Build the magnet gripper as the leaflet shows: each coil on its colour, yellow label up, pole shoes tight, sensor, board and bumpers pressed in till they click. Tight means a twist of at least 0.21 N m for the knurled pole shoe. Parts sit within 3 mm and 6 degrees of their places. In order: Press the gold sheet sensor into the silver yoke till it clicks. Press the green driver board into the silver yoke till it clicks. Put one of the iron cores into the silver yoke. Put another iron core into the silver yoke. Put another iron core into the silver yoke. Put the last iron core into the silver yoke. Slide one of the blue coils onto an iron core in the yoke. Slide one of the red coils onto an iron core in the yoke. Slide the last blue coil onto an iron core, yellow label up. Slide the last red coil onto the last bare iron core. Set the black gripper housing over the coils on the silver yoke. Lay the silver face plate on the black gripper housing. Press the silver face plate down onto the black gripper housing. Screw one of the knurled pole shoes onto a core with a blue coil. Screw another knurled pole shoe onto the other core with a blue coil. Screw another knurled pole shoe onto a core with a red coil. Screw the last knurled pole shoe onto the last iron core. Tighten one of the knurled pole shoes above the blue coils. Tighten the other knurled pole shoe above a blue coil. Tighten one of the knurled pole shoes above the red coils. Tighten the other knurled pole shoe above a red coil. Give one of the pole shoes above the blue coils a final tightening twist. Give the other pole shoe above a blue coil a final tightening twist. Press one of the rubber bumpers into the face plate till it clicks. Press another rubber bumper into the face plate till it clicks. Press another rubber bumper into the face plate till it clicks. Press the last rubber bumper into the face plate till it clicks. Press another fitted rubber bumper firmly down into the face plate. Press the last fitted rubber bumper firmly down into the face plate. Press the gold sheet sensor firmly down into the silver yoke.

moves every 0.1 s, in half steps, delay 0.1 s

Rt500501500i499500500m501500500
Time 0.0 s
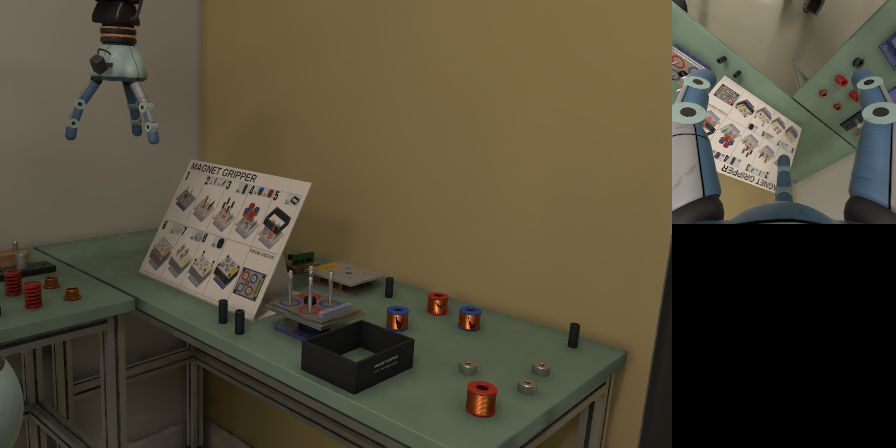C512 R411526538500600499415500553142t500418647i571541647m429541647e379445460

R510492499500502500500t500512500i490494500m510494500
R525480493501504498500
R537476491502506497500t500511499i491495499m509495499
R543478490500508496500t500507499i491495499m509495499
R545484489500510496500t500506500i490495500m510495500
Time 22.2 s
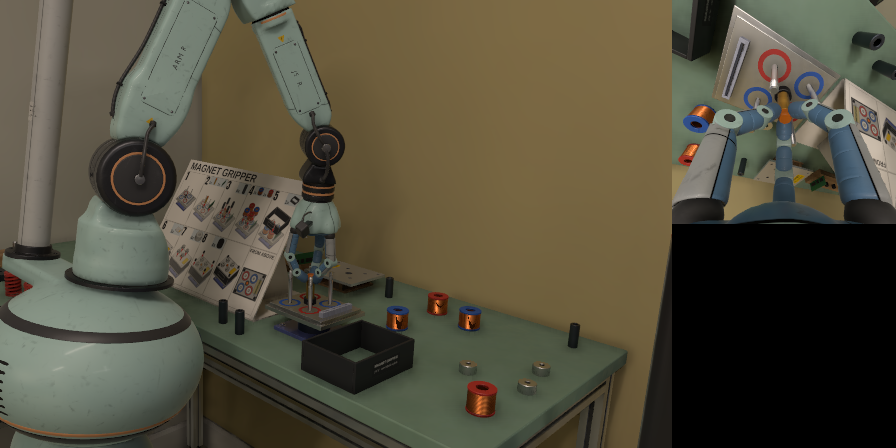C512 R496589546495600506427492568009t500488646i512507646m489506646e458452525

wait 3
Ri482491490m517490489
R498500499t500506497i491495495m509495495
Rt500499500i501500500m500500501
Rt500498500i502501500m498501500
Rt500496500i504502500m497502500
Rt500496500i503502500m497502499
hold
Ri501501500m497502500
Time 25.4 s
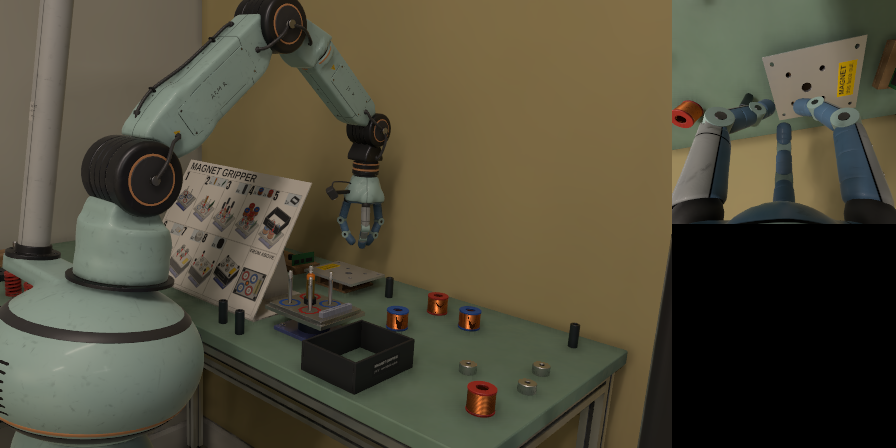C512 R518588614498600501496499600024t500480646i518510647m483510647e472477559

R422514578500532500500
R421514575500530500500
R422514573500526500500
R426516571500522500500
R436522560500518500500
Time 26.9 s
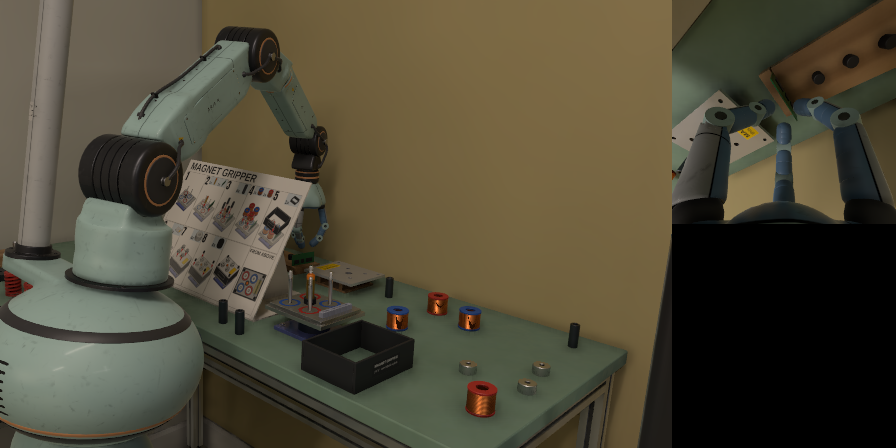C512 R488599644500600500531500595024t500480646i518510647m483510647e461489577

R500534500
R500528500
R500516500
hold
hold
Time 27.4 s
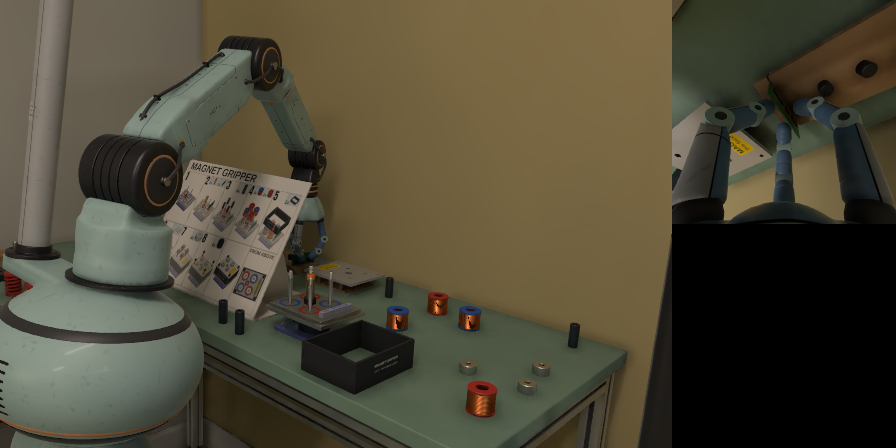C512 R488606644500600500530500595024t500480646i518510647m483510647e462492578

R500500500t500504501i495497500m504497500
hold
Rt500504500i495497499m504497500
Rt500506500i495497500m505498500
Rt500506500i495497500m505498500
Rt500505500m505498500
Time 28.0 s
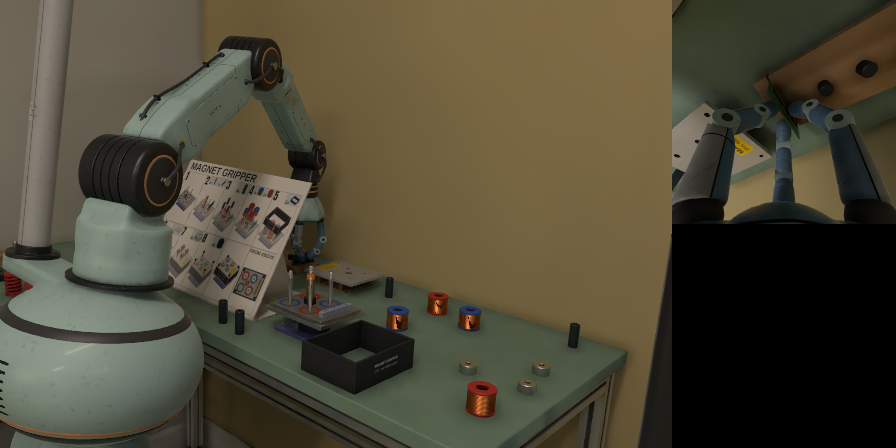C512 R488606644500600500530500595011t500487647i512507647m488507647e462492578

Rt500506500i495497500m505497500
Rt500506500m505497500
Ri499499499m505497499
Rt500504497i493496495m506497496
Rt500509494i485492491m512493492
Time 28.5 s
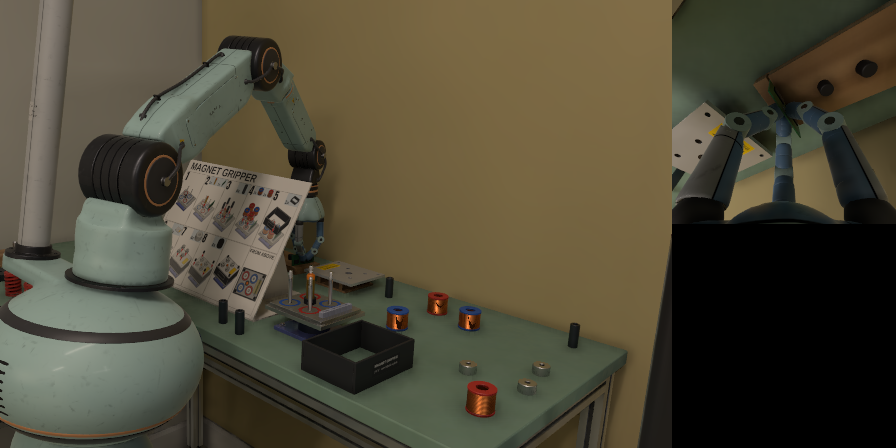C512 R488606644500600500530500595002t500492648i510506648m492504648e462492578

Rt500510493i484491490m514492490
R500496500
R500480500t500511494i485491491
R505464496m514493491
R523460479i484490490
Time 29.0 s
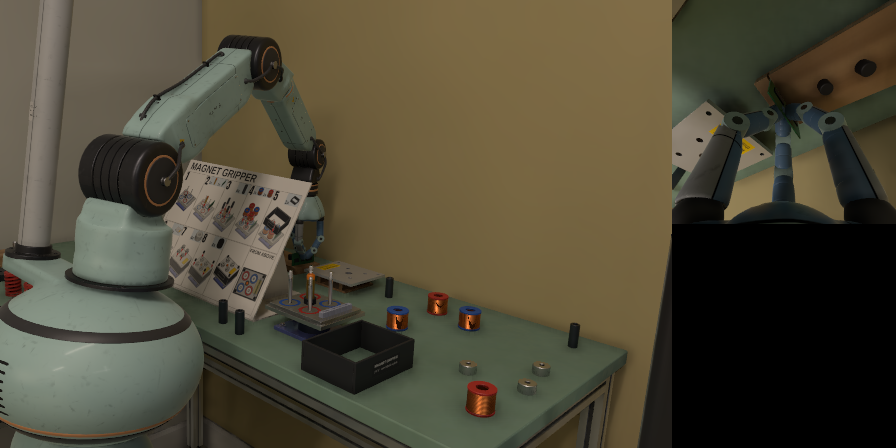C512 R488604644500600500530500595000t500493646i508505647m494503646e462491578

R546466459
R565472445500498500500t500512493m515493490
R575480437i483490489
R580484432497498501500m516492490
R578486431497498501500
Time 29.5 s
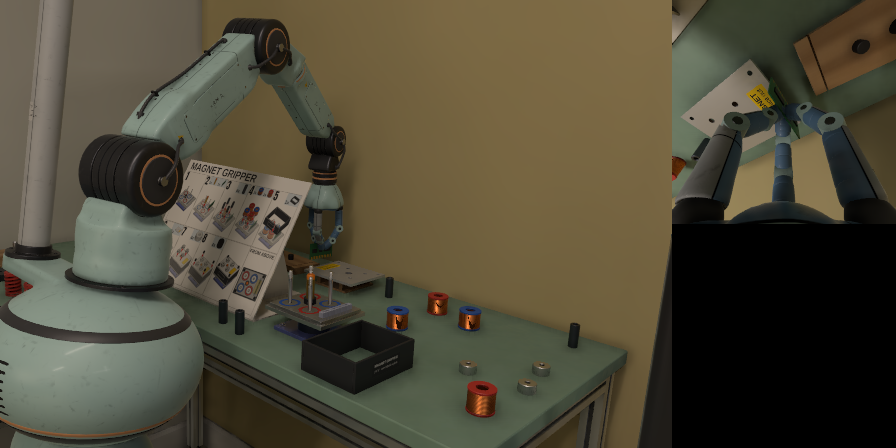C512 R504595630500600501529499596000t500493646i507505647m494502646e469483568

R578486431498498499500t500513493i482489488m516492489
R577486429499498497500
R570488425500496500500t500514492i481488487m518491488
R563486421
R552484412498498499500m518491487
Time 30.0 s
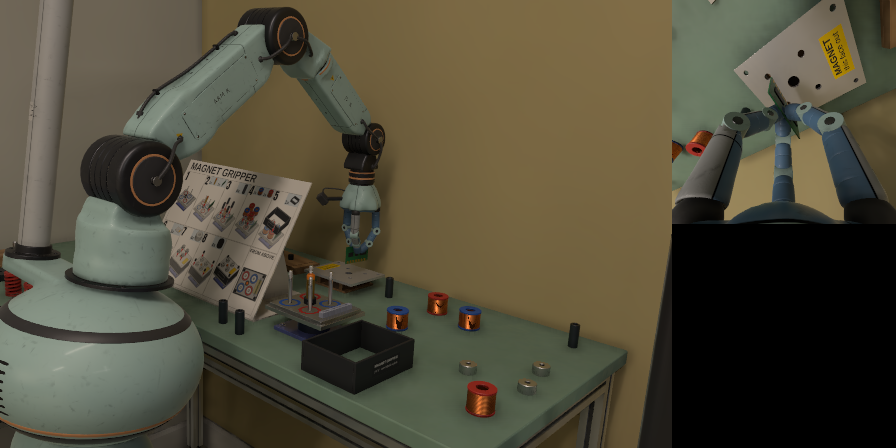C512 R524592611499600501527500596000t500493646i507505647m494502646e477479557

R539484407
R526484402498496499500
R510484400
R495484399498498499500
R481484400498498499500
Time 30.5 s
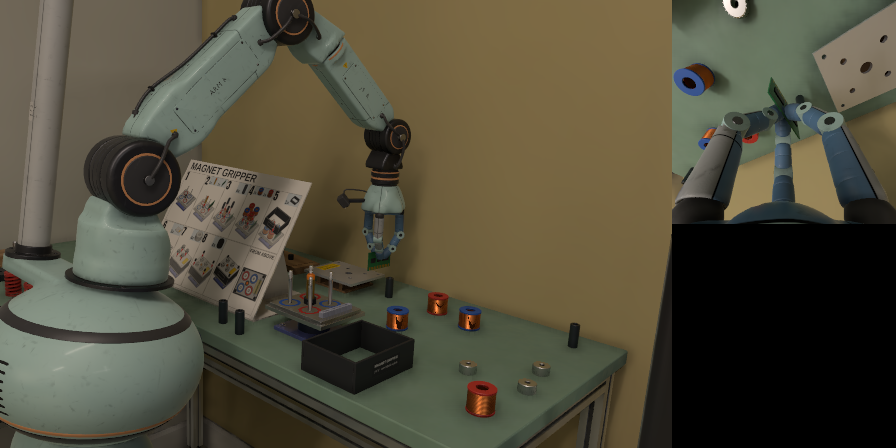C512 R532587585500600501524499597000t500493646i507505647m494502646e476469543

R468484402
R461486407499496502500
R455486408
R451486408497498501500
R450488410
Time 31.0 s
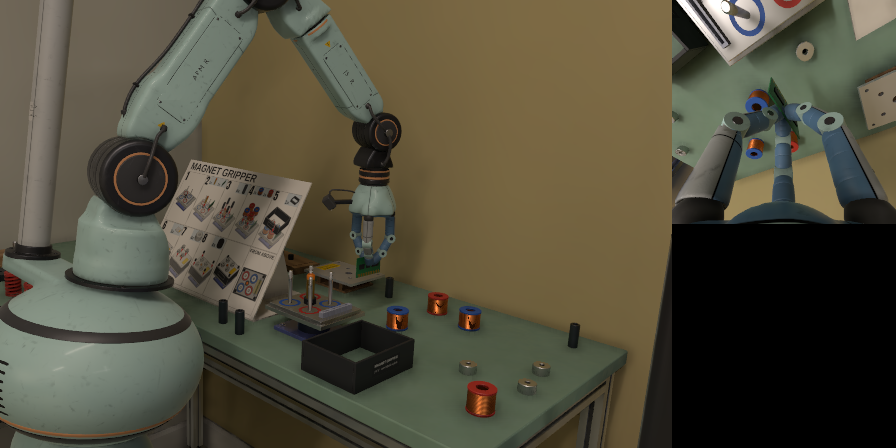C512 R522583558500600501522499598000t500493646i507505647m494502646e466457530

R452492411497498501500
R454498414
R459508422
R473528450
R488544477
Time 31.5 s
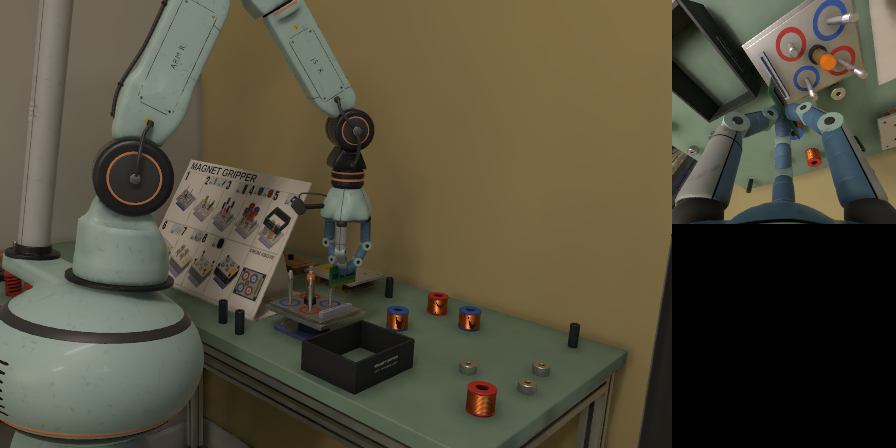C512 R509583535500600500521500598000t500493646i507505647m494502646e459452522

R498532495
R500510500500498500500
hold
hold
R500500500501502498500
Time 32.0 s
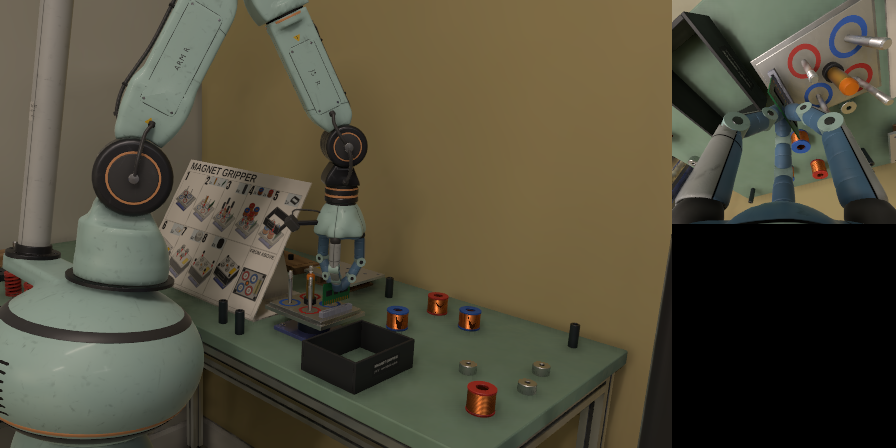C512 R508589534500600500520500598000t500493646i507505647m494502646e462453523

R500500500509502492500
R498498499515504486500
R498500496513502489500
R498506496507500492500
R499512497503500495500
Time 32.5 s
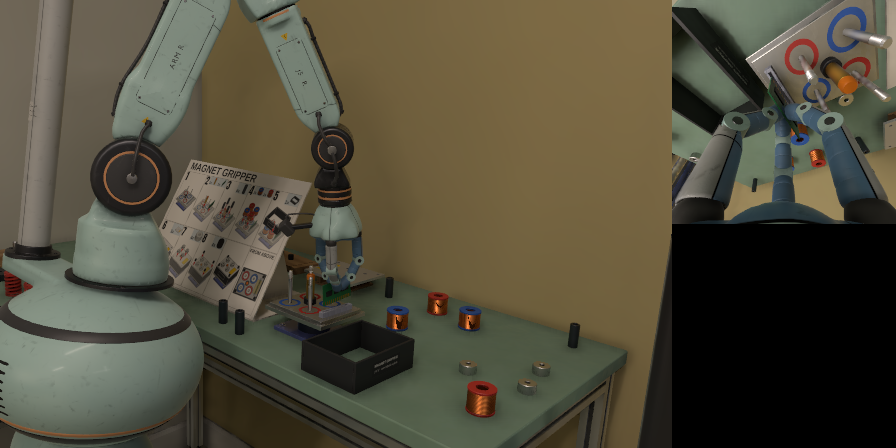C512 R508589534507599508522490597000t500493646i507505647m494502646e459452521

R500512500
R500512500
R498508499
R494504494
R494502494
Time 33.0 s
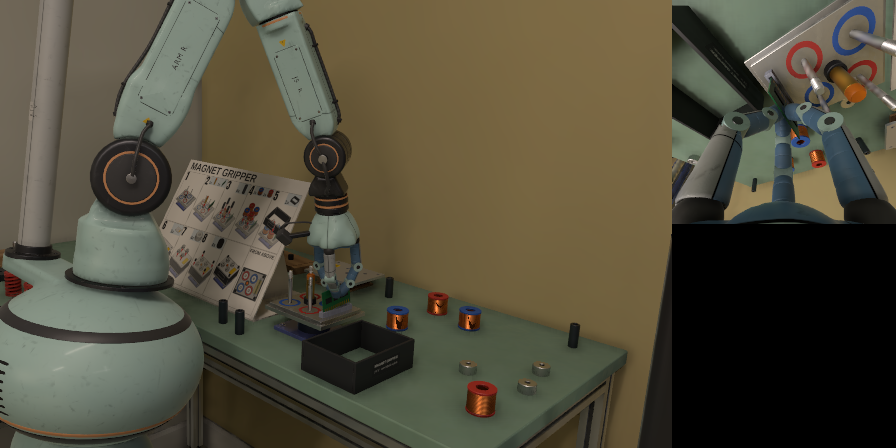C512 R508592533510599510521489597000t500493646i507505647m494502646e461453521

R498504499497500505500i481488486
R501508503491500511500
R504510505489500512500
R504510505490500510500
R502510504492500507500
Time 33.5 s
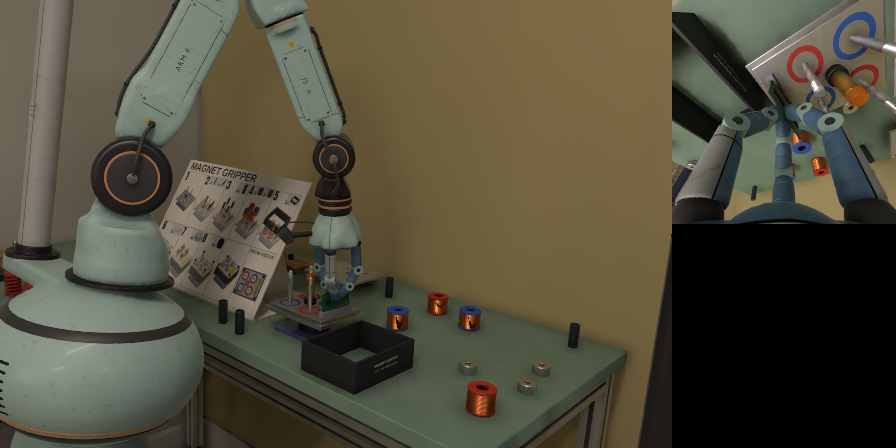C512 R508593534503600504522496598000t500493646i507505647m494502646e465455523

R503510502
R502510501497500501500
R500510500i481488487
R500500500500500500500
hold
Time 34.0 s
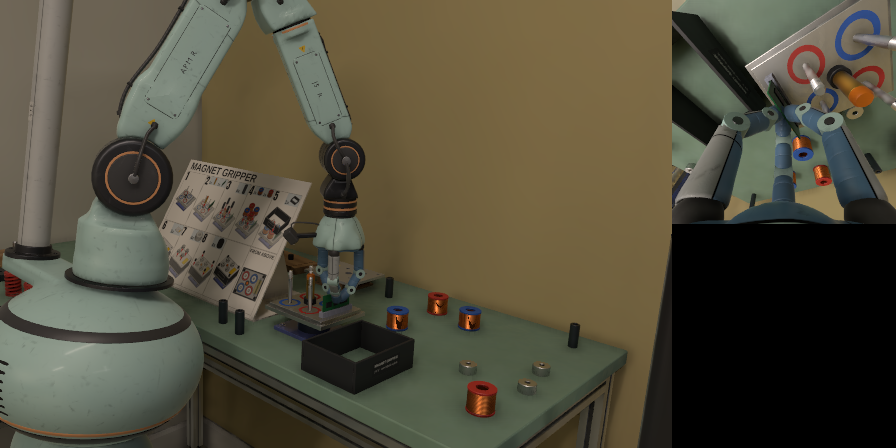C512 R509594534501600501522499598000t500493646i506504646m494502645e466456524

Ri482489487
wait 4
Rt500510494i486491490m513493491
Rt500501498i496497496m503499497
Rt500493500i506503500m494504500
Rt500492501i508504501m493505501
Rt500492501i509505501
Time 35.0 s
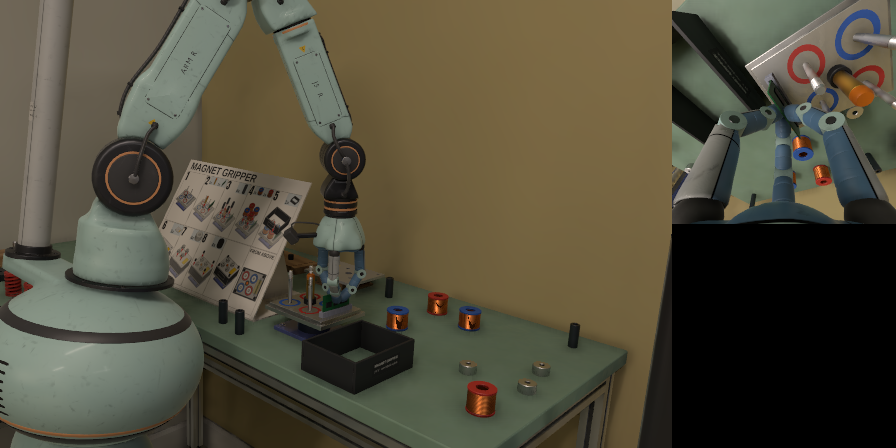C512 R509594534501600501522499598006t500488646i509505646m490505645e467456524

Ri505503501
Rt500499500i501501500
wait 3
R500498500
R500496500
R500480500
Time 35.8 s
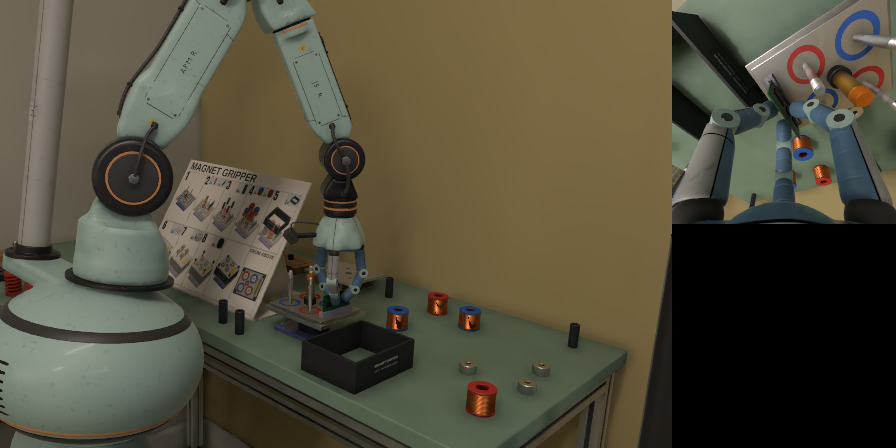C512 R508594534501600501522499598014t500485647i513508646m487507646e466455524

R500458500
R498446499
R498446499
R500464500
hold
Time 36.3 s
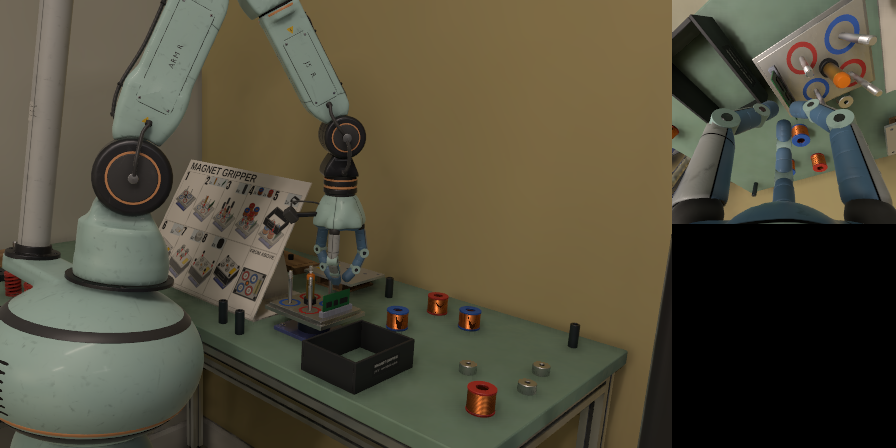C512 R508583534501600501522499598014t500485647i513508646m487507646e457451521

hold
R500500500
hold
R500500500 B500499500
B498496500
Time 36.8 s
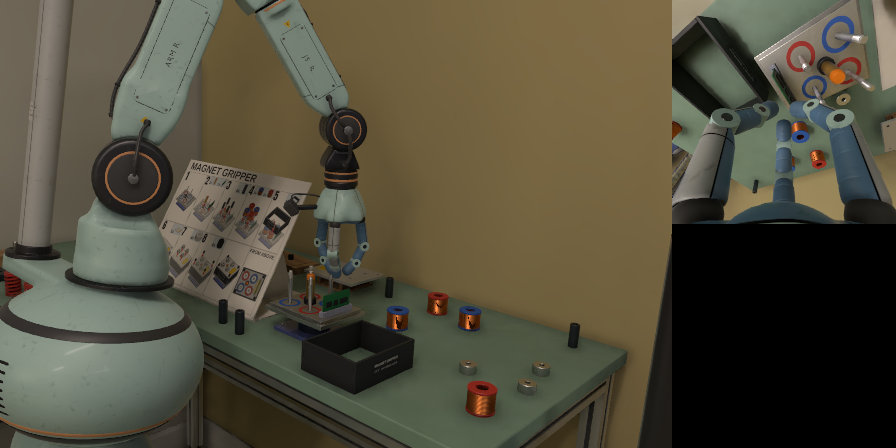C512 R508582534501600501522499598014t500485647i513508646m487507646e456451521

B496491500
B494485500
B492479500
B490475500
B489471500
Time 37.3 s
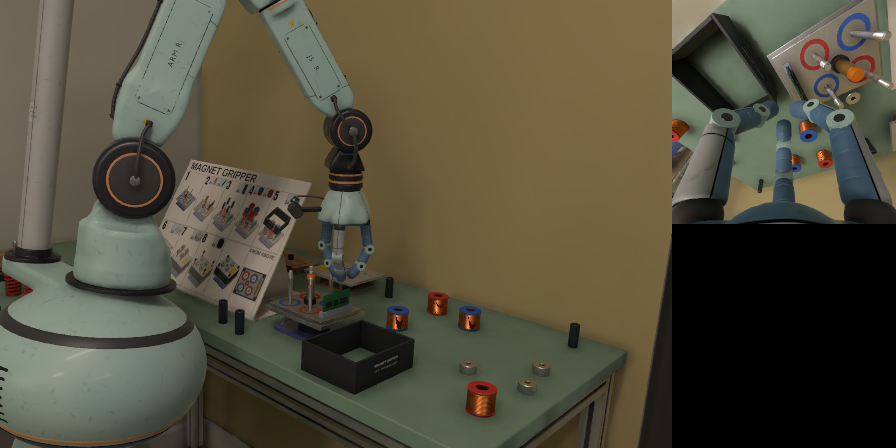C512 R512582527501600500522499598014t500485647i513508646m487507646e460451512

B488468499
B487466499
B486465500
B486465500
B487465500
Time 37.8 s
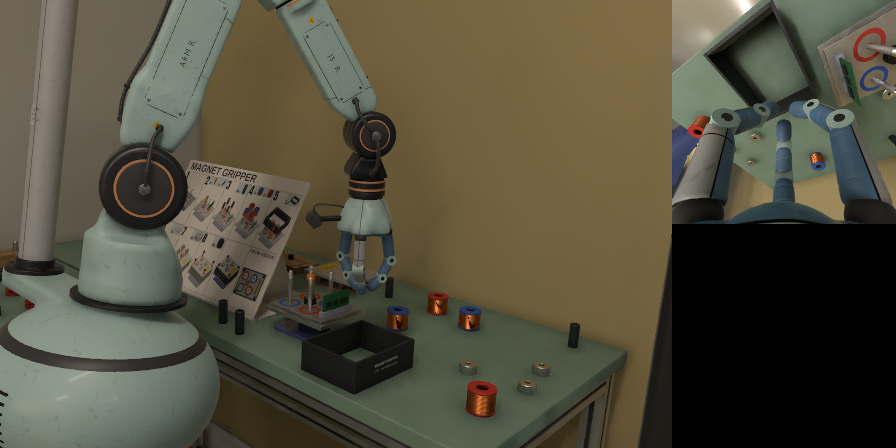C512 R521582509501600501522499598014t500485647i513508646m487507646e469451494

B487466500
B488468500
B489472499
B491476499
B492480500
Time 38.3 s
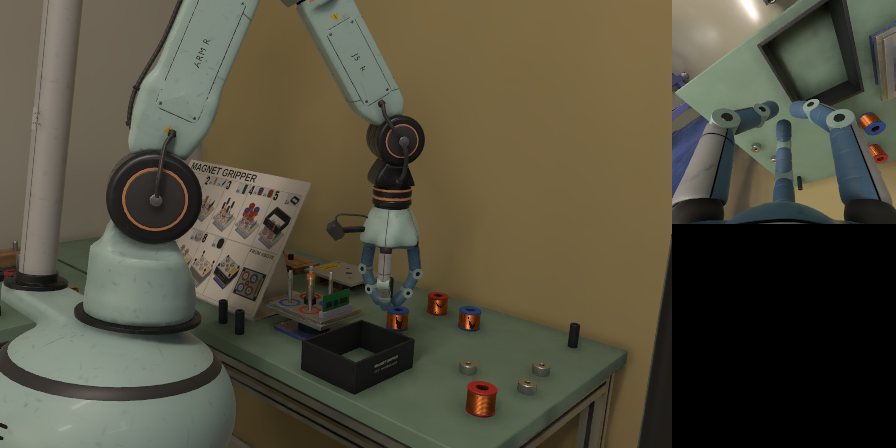C512 R529582492501600501522499598014t500485647i513508646m487507646e477451478

B494485500
B496491500
hold
hold
hold
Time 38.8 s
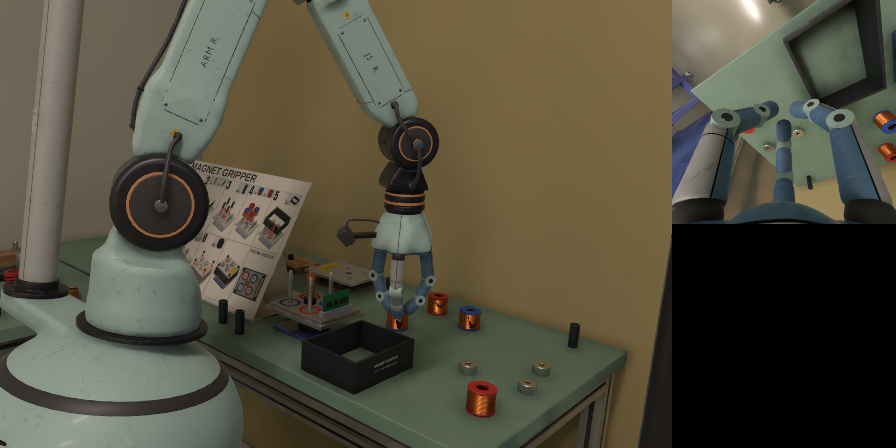C512 R531582487501600501522499598014t500485647i513508646m487507646e479451474

hold
hold
R485492514500502500500t500491500i507504500m492505500
R467488534
R452494553500504500500t500493500
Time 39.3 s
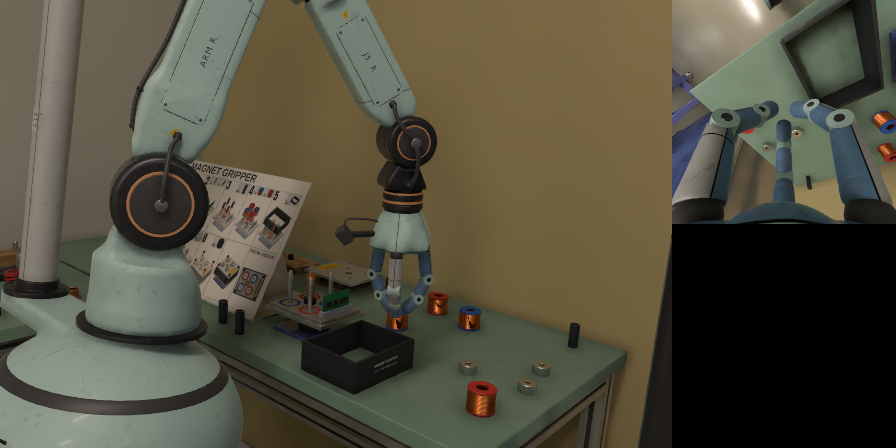C512 R529581489501600501523499597021t500481647i516509646m484509646e476450474

R441504563502508501500
R436512569502510501500
R429516573501512503500
R426516571501514503500i501500500
R424518570502514501500
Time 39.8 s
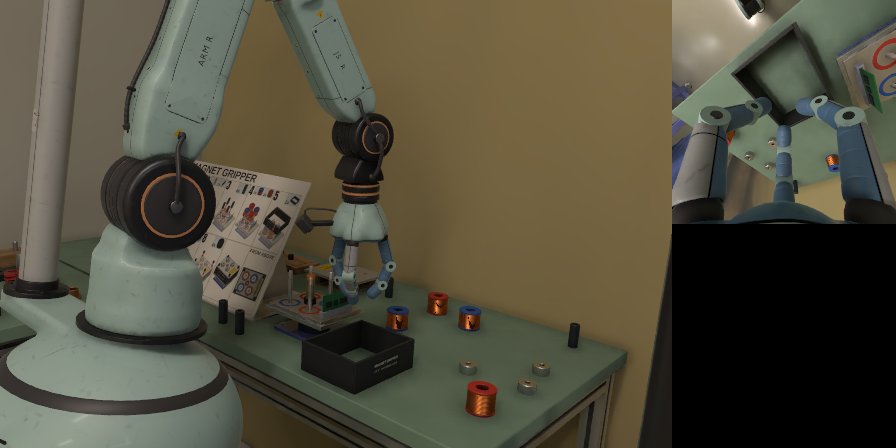C512 R512583507501600500531500595031t500476647i520512646m479512646e471449478

R421518566503514502500
R417518561502514504500
R415518557501514503500
R414518555501514503500
R410518550502514504500
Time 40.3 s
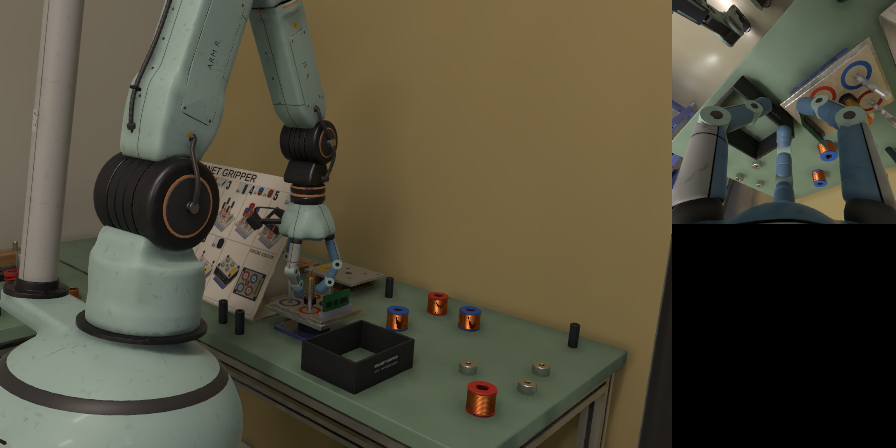C512 R493587522501600499542500591032t500476647i521512646m479512647e469450483

R408520549502512504500
R413522545501510503500
R417524541501510503500
R434528532
R453530522501504503500
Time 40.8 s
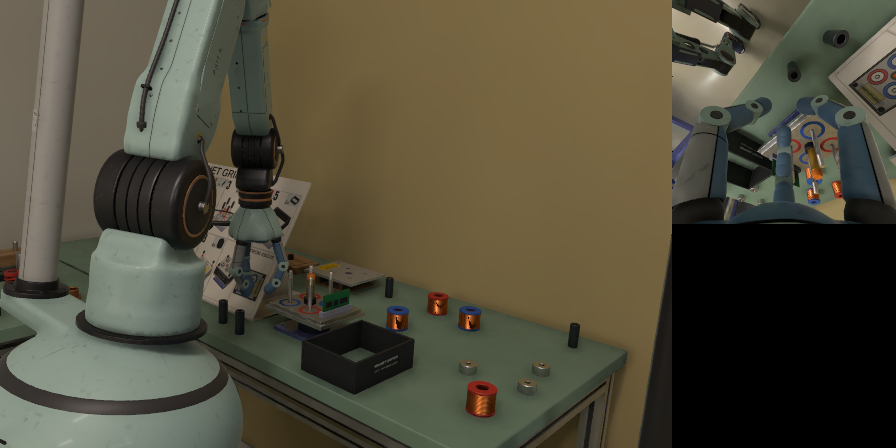C512 R468593535501600499552500585032t500476647i521512646m479512647e464454496

R477520512
hold
R498500499502500501500
hold
R500500500
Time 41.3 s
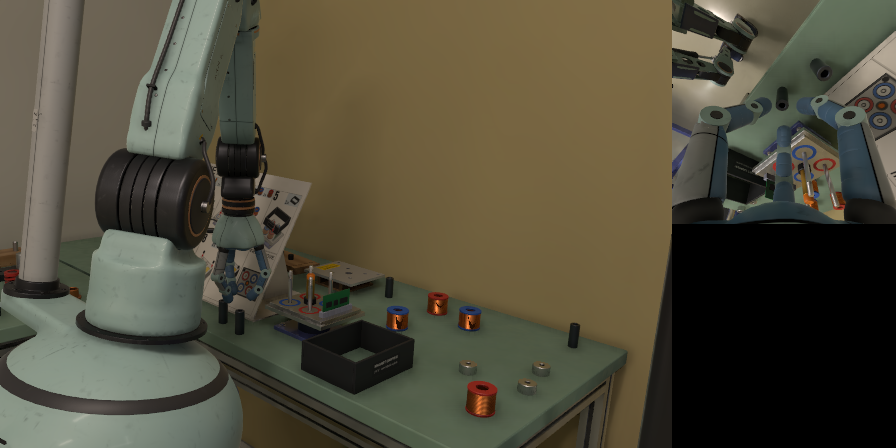C512 R463597537500600500554500584032t500476647i521512646m479512647e463455500

hold
hold
R506510497
R512522495
R508532498
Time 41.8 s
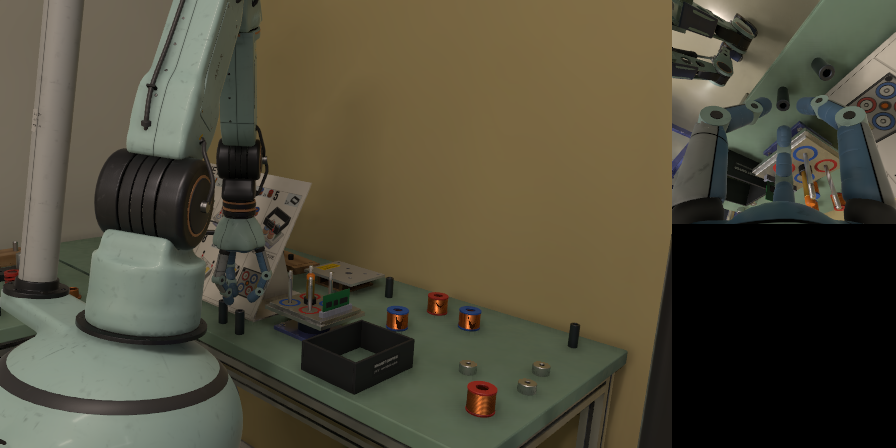C512 R464599537500600500553500585032t500476647i521512646m479512647e464457502

R503538499
R500532500
R500522500
R500510500
hold
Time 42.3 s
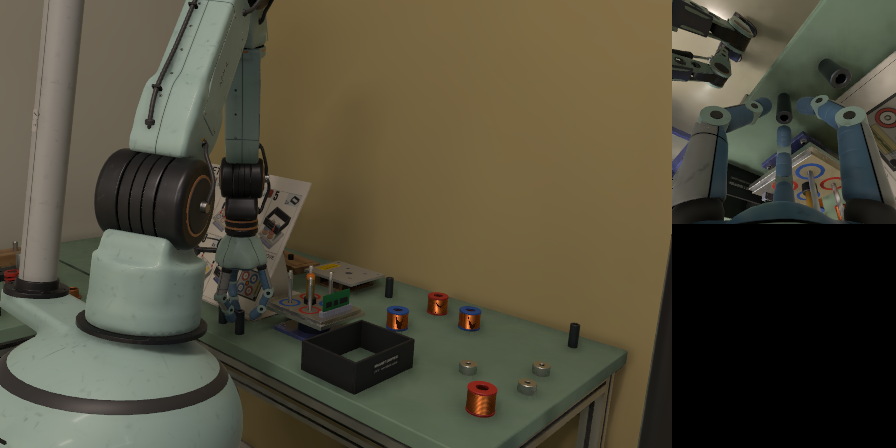C512 R465606537500600500554500584032t500476647i521512646m479512647e465461508

hold
Rt500505500i496498500m504498500
hold
Rt500505500m504497500
Rt500505500i496498500m504497500
Rt500505500i496498500m504497500
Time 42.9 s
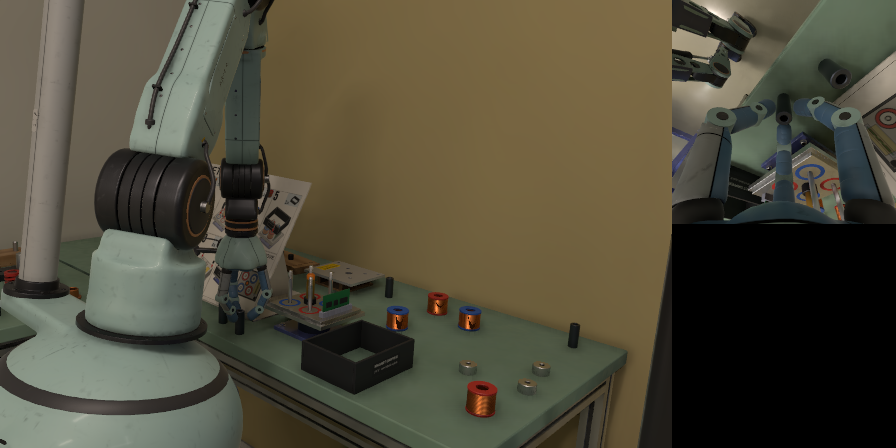C512 R465606537500600500554500584022t500482647i517510646m483510647e466461508

Rt500505500i496498500m504498500
Rt500505500i496498500m505498500
Rt500501500i500499500m505498500
Rt500503498i497498498m504498498
Rt500507496i491494495m508495495
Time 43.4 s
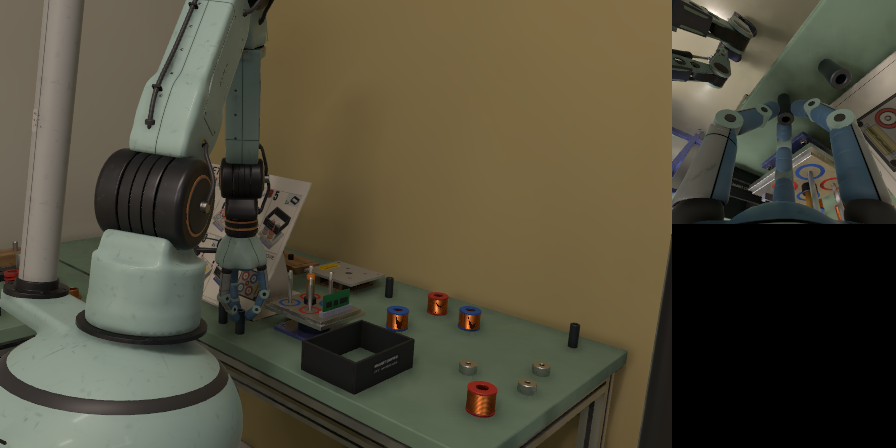C512 R465606537500600500554500584015t500485647i515509647m487508647e466461508

R500498500t500509495i489494494m509494494
R500482500t500508496
R500464500m508495495
R498446499500498500500t500507497
R500430500t500508497m509495495
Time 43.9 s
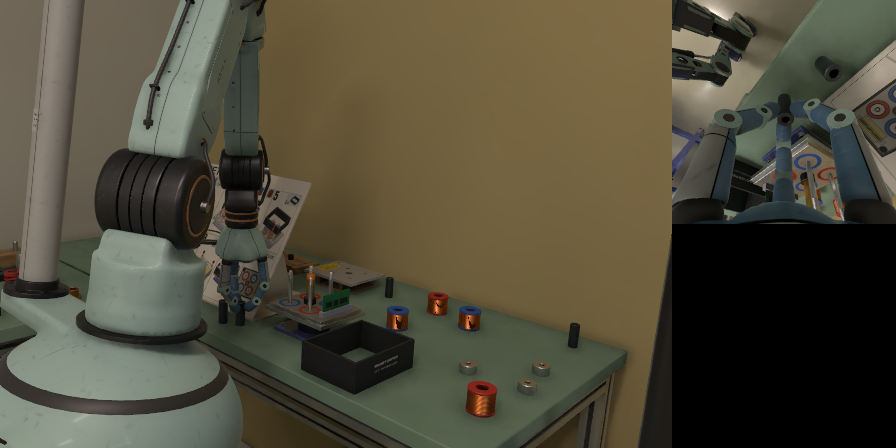C512 R465600537500600500553500585013t500487646i514508646m487507646e465458504

R504418500500498500500t500509496i489493494m511494494
R511410501500496500500t500510495i487492493m512493493
R527412506t500510495
R544418511498496499500
R566438517498496499500
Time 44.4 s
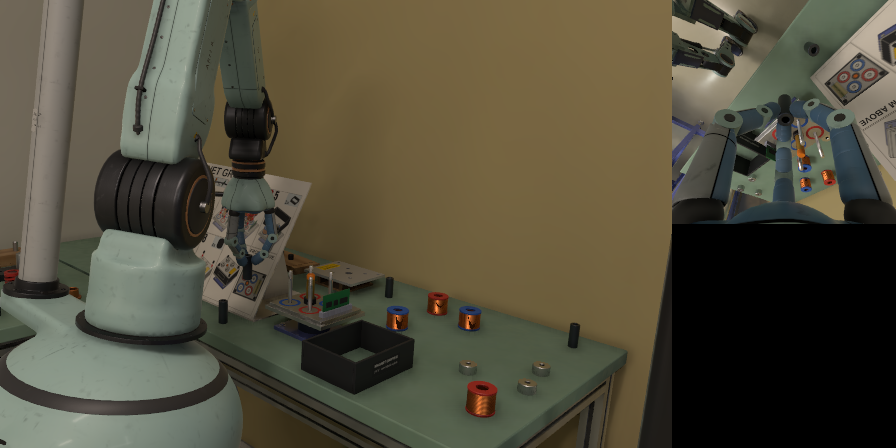C512 R470575538500600501550499586013t500487646i514508646m488507646e461448480

R583458519498496499500
R591478522498496499500
R593494523500496500500
R591504522500496500500
R585508520499496497500
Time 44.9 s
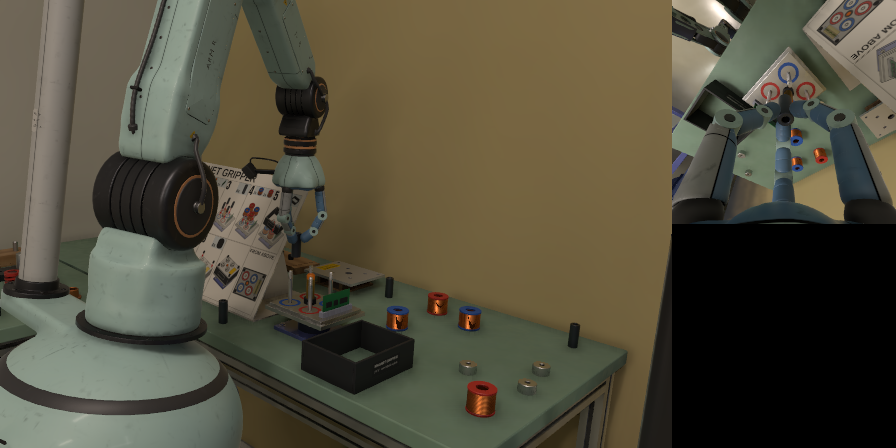C512 R494570544499600500547500588012t500487646i514508646m487506646e467450484

R567516515
R549522511
R527516506
hold
hold
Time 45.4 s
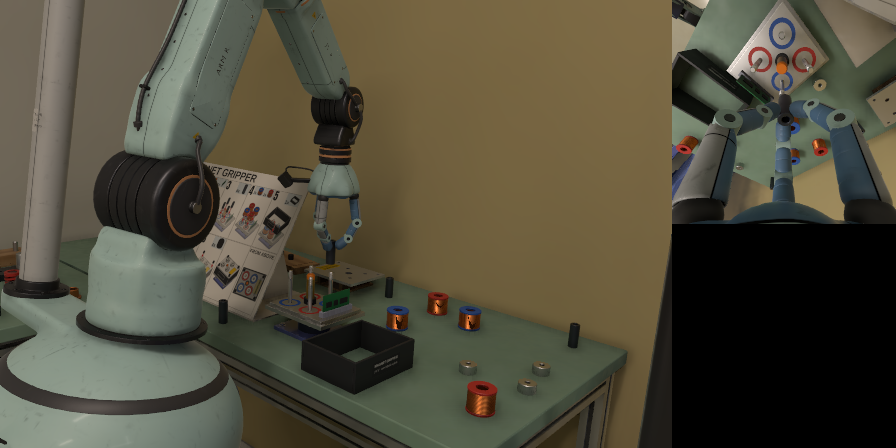C512 R505573547500600500546500589012t500487646i514508646m487506646e472453490

hold
Ri486493493m513495493
R502502497502500501500
R504506493
R504506493502500501500
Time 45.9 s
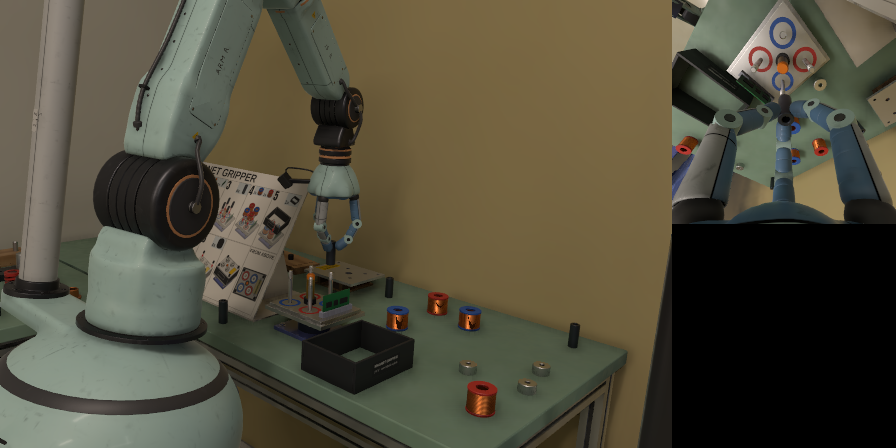C512 R505574546499600501546500589012t500487646i514508646m488507646e473453490

R500508496
R499510497
R500510500
R500510500
R500512500
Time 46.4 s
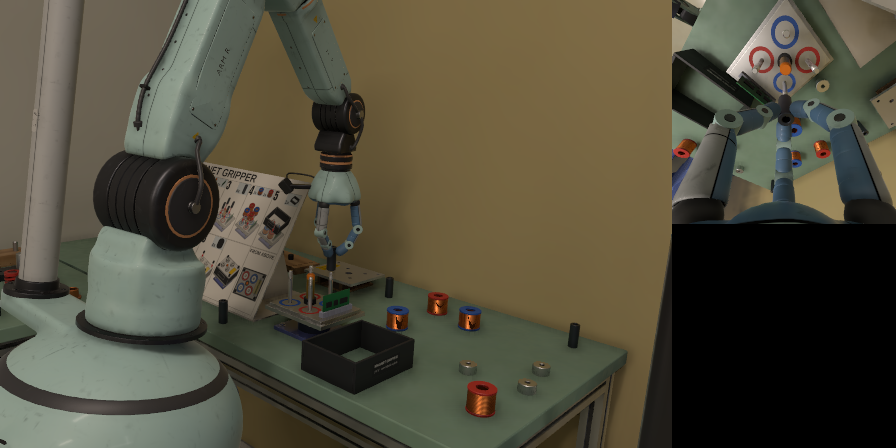C512 R506576545499600501546499589012t500487646i514508646m488507646e473454491

R500512500
R500510500
R500506500
hold
hold
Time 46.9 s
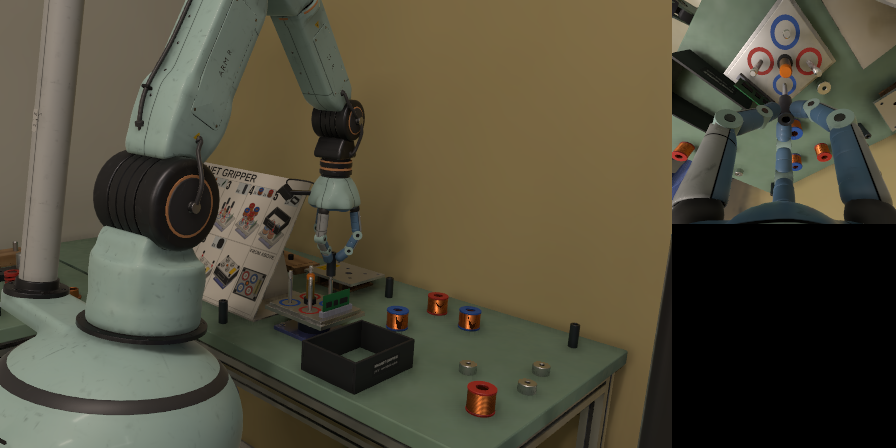C512 R506579545499600501546499589012t500487646i514508646m488507646e474454492

R500522500
R500544500502500501500
R500554500
R500552500
R500542500
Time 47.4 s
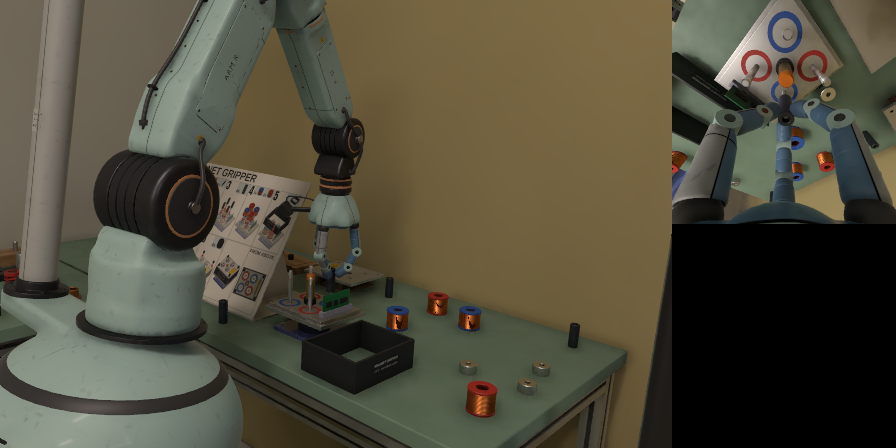C512 R506589545499600502546499589012t500488646i514508646m488507646e478459498

R498528499i485493492
R498514499
hold
hold
R500500500
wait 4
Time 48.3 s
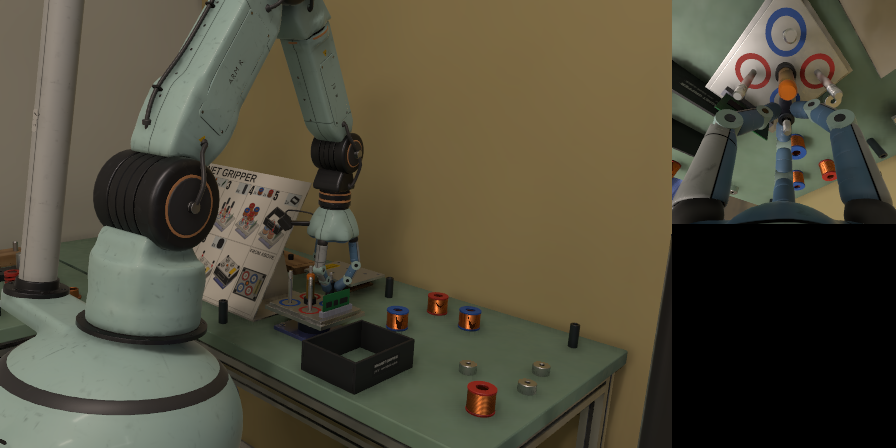C512 R505593545499600502546499589014t500487646i514509647m487508646e480460500

hold
R500500500
hold
Rt500506497i490494495m510496496
Rt500502499i497498499m503499499
Rt500499500i501501500m499501500
Rt500497500i503502500m497502500
Rt500493500i504503500m495503500
Rt500489500i508504500m492505500
Rt500492500i505502500m495503500
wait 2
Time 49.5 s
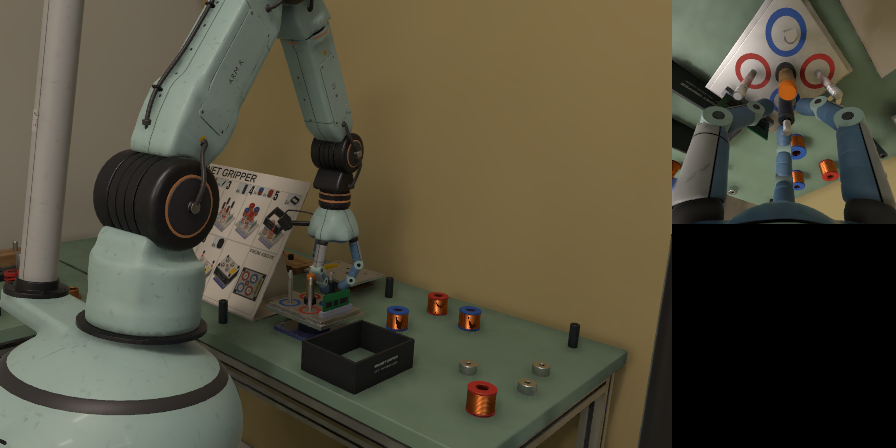C512 R505593545499600502546499589031t500477646i521512647m480512646e480460500

R500498500
R500492500
R500474500
R496454500
R478444502500498500500
